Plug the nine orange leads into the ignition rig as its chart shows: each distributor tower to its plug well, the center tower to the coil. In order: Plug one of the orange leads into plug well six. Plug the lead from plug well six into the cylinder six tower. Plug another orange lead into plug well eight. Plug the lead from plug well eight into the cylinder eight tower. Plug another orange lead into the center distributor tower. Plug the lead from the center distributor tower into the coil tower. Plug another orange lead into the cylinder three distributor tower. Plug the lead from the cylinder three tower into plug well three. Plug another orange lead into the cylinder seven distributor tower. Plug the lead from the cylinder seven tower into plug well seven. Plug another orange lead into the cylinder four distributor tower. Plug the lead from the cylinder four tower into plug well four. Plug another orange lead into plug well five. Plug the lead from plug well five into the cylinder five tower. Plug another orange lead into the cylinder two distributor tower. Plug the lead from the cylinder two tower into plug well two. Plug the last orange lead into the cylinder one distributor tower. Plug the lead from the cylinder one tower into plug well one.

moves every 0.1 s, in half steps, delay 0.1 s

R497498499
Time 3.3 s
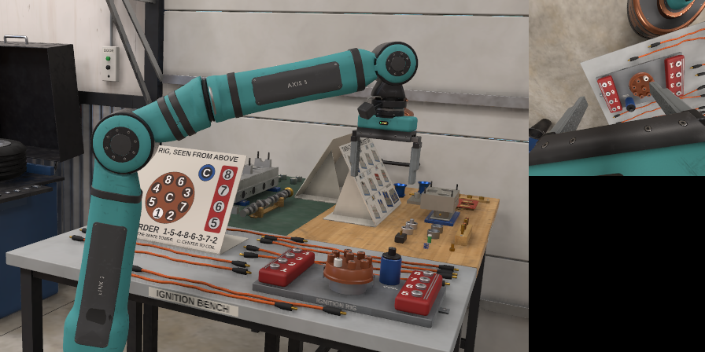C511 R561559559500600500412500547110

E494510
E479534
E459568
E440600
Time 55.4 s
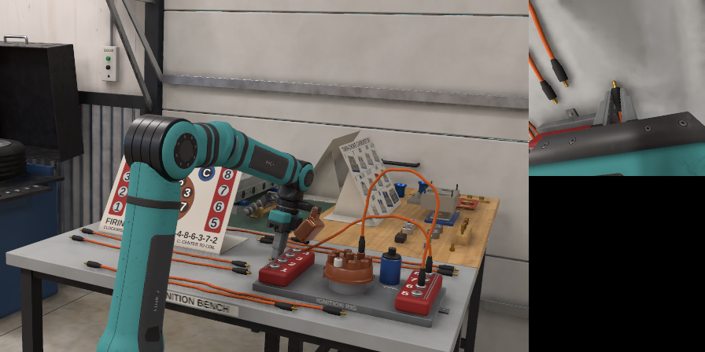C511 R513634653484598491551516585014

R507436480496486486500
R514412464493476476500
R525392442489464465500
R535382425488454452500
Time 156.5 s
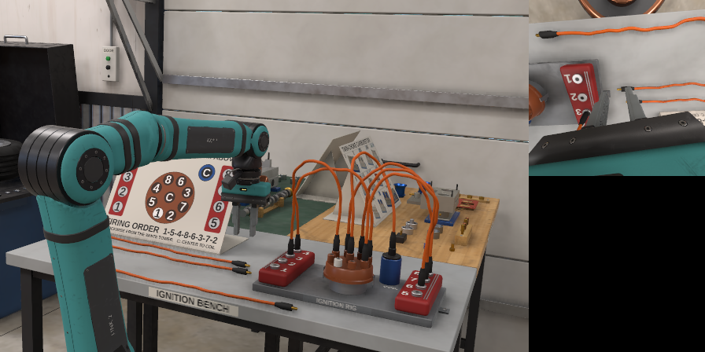C511 R491608610500600495401501514029

R524518414462416499500
R527518413460416493500
R531520414461414489500
R533520417462414484500
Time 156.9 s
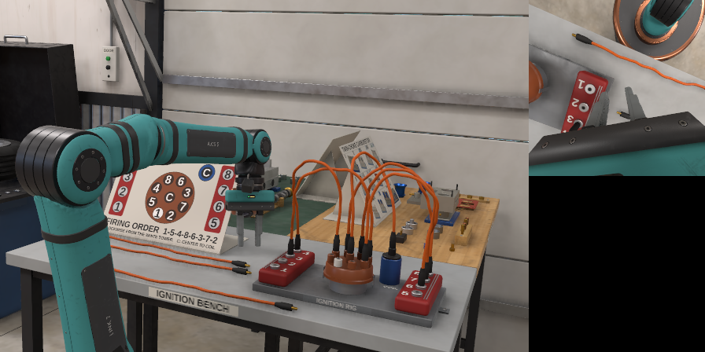C511 R495611598508597477405501470029

R535522417464414480500
R539524419467414476500
R541526420470414475500
R542530424475420473500
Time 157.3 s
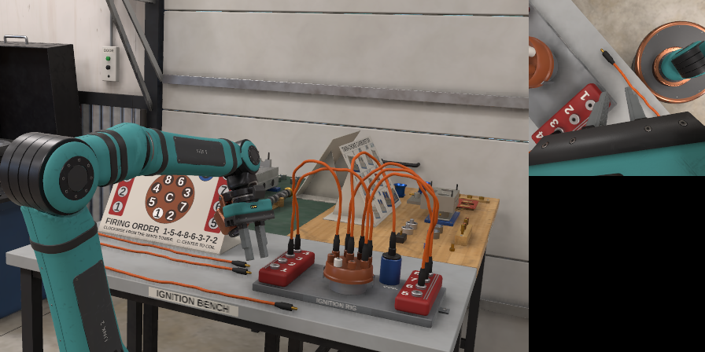C511 R501615585530590469428501431029

R541530434480430475500
R534528448485446479500
R527522465491462484500
R516514479494476490500
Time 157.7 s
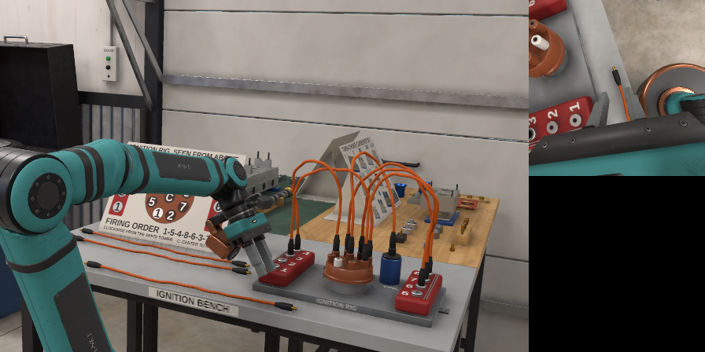C511 R506619576549583474454500411029

hold
hold
R501500497
hold
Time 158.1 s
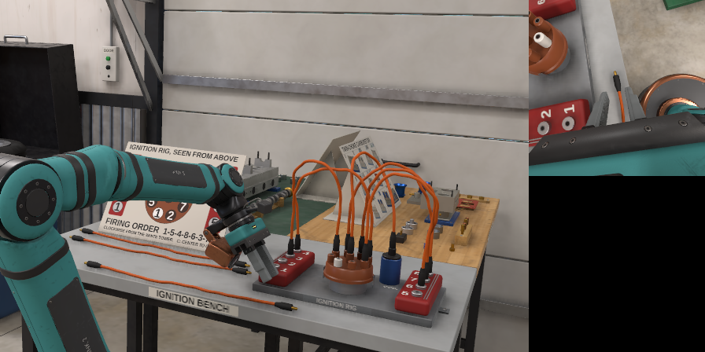C511 R508620575552582476459500409029

hold
R506510495502500499494
R516522491
R528542485
R540556482500498500500
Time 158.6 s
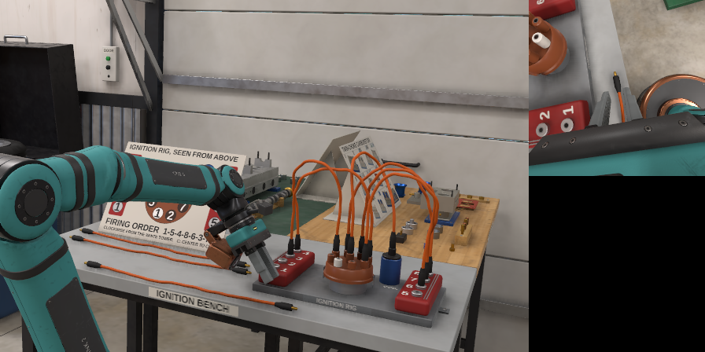C511 R509622575553582476459500409023

R544564480
R540560482
R530546484500498500500
R519530489
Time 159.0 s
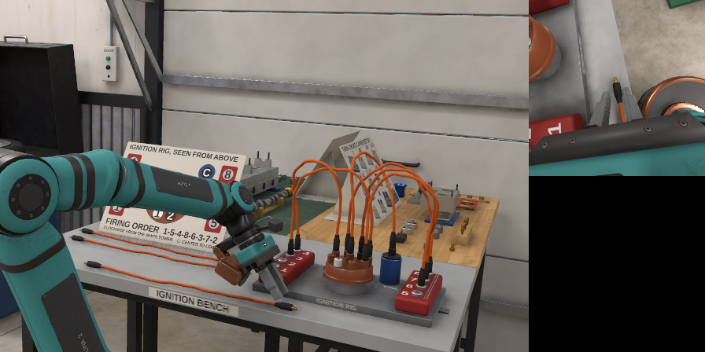C511 R515632572553582476459500409023

R512516493
hold
hold
hold
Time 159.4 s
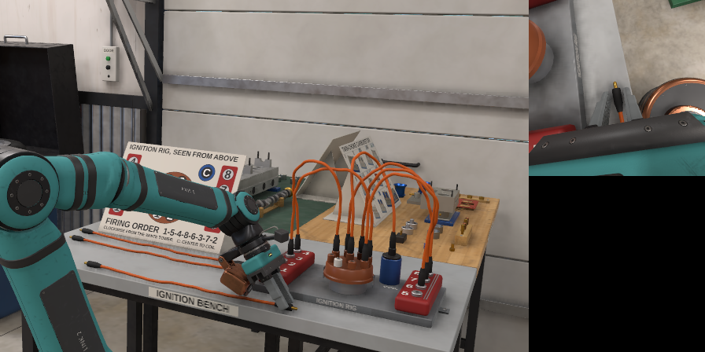C511 R517635571553582477460500408023

R499498498500500500476
hold
hold
hold
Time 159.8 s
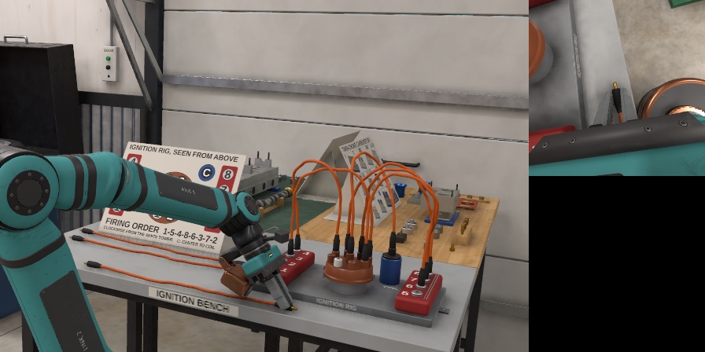C511 R517635571553582477460500408013

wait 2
R501488497502502504500
R506474493503504507500
R518452486509510516500
R531434477513516525500
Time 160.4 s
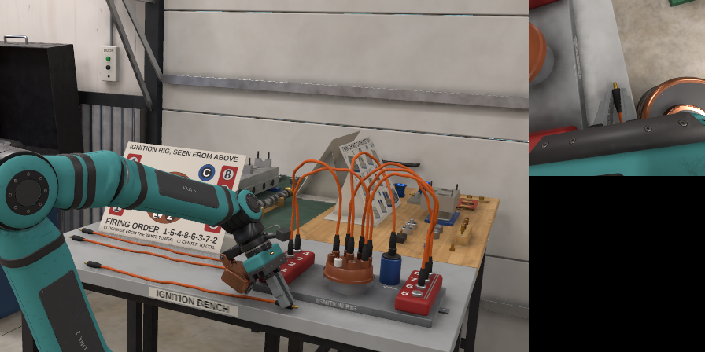C511 R518632570550584477458500409013

R546426470519524533500
R554426465521528539500
R562432463527532543500
R566440462529532543500
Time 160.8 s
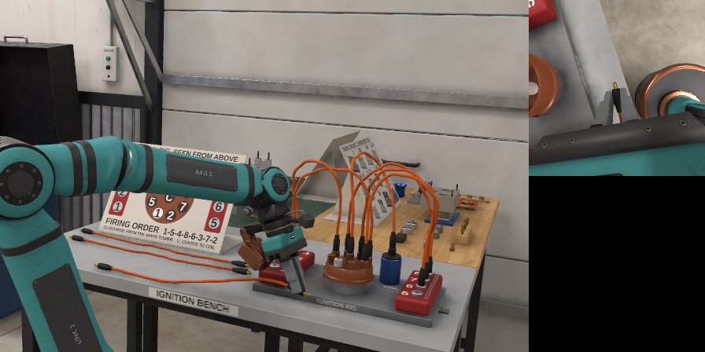C511 R525621566530594482447500415013

R573448461533534545500
R579456462537534547500
R587460462541536547500
R594464463547540547500
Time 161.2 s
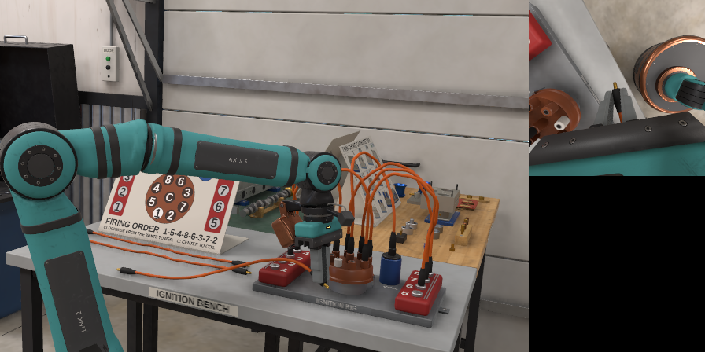C511 R537614560504600497432500426013

R602468463551542546500
R608472466556542546500
R614476472558542543500
R620480481562544538500
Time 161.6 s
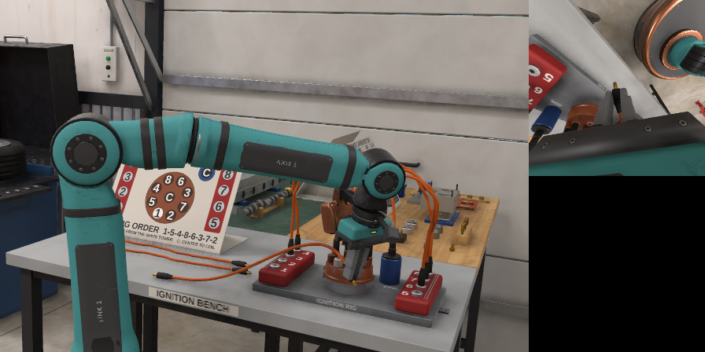C511 R553610555482595526418500443013

R624482493564544534500
R627490511566544530500
R626500532563542526500
R614512549556538521500
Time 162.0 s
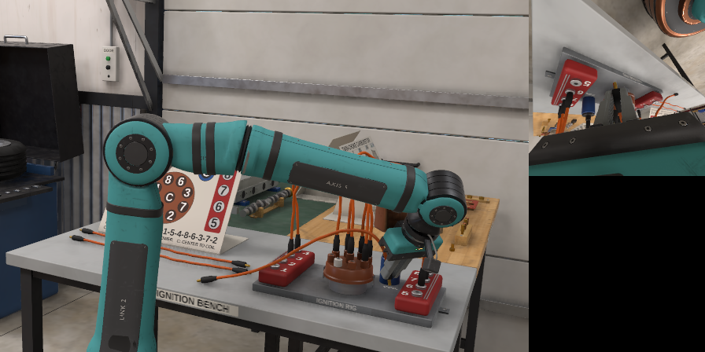C511 R572608556477577560407500464013

R597522561548534514500
R569526559537526510500
R544526550526518505500
R522518534
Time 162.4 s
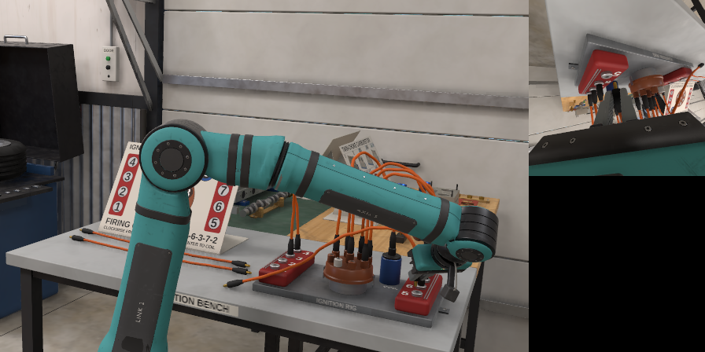C511 R586612564483560578402500478013

hold
hold
R497500504
hold
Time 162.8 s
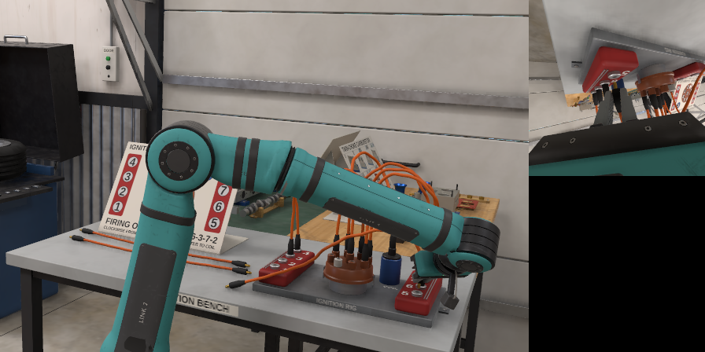C511 R587613566484558580402500480013

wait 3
R496496499
R494496501
hold
hold
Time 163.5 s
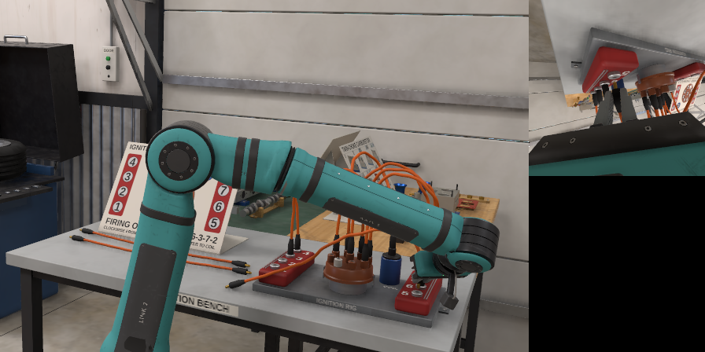C511 R587613567484558580402500480013

hold
hold
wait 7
R498502498
R498508498498500500500
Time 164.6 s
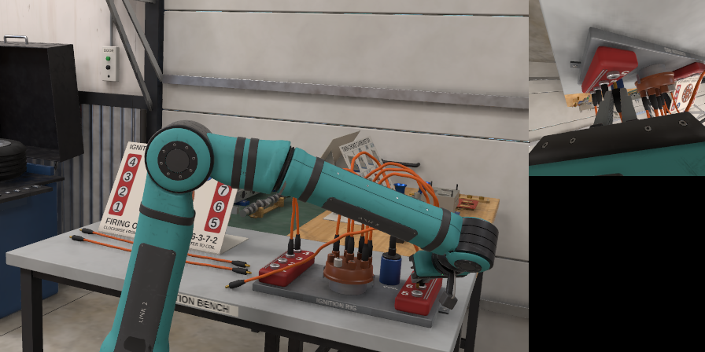C511 R587613567484558580402500480013

R498516498
R498522498
R498524500
R496526499
